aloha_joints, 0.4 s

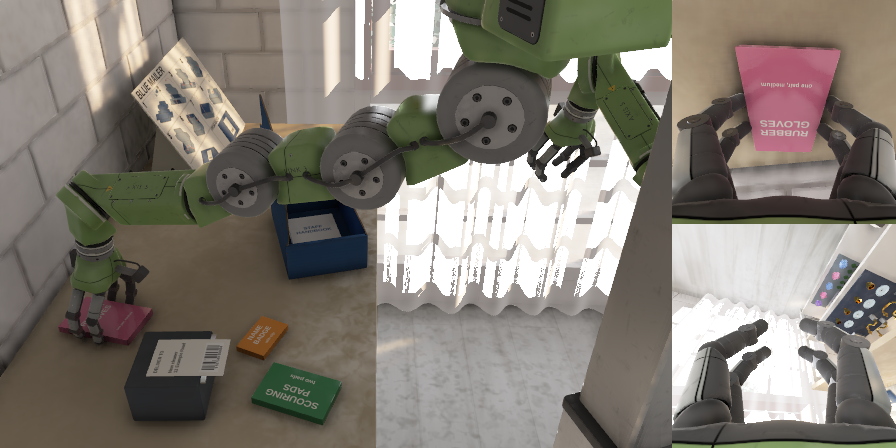R joints 1 -37 82 72 139 122 46, 491 -203 140, 31 0 -95, -1 100 0, 34, tips 18 -25 146, 18 25 146, -18 25 147, -18 -24 147. L joints 55 57 5 17 24 -84 -62, 446 716 17, 8 11 -99, -85 52 -1, 83, tips 19 51 147, 18 -48 146, -18 -48 147, -18 50 146. Torso joints 756. Base. Camera -474 539 754, 80 -23 -55, -28 -96 -2
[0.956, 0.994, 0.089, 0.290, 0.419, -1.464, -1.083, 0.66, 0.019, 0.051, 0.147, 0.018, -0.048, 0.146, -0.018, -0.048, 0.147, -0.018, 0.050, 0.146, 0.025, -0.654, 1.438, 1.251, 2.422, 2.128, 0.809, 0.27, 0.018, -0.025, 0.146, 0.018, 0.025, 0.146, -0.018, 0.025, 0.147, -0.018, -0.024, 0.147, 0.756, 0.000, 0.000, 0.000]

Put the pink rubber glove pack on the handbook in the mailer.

[0.956, 0.944, 0.172, 0.296, 0.437, -1.513, -1.063, 0.51, 0.019, 0.040, 0.147, 0.018, -0.026, 0.144, -0.018, -0.026, 0.145, -0.018, 0.025, 0.144, 0.026, -0.654, 1.438, 1.252, 2.423, 2.128, 0.809, 0.27, 0.018, -0.025, 0.146, 0.018, 0.025, 0.146, -0.018, 0.025, 0.146, -0.018, -0.025, 0.146, 0.756, 0.000, 0.000, 0.000]
